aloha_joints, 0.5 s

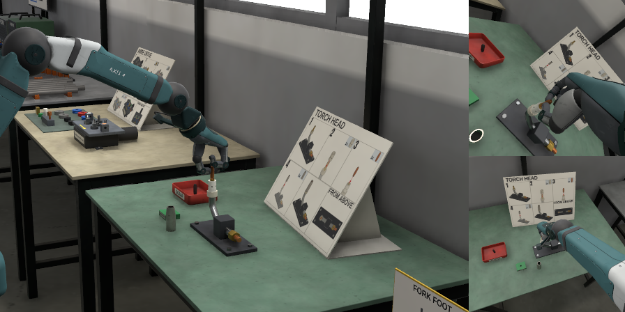R joints 6 26 91 26 0, 688 -54 144, 0 0 -100, 99 -11 0, 0, tips 19 40 105, 19 61 108, 6 45 70. Torso joints 561. Camera -448 -1491 693, 62 74 -26, 77 -64 1
[0.110, 0.460, 1.587, 0.447, -0.001, 0.00, 0.019, 0.040, 0.105, 0.019, 0.061, 0.108, 0.006, 0.045, 0.070, 0.561]

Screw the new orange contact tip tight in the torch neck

[0.111, 0.460, 1.588, 0.447, -0.002, 0.01, 0.008, 0.038, 0.104, 0.027, 0.061, 0.107, 0.006, 0.045, 0.069, 0.561]
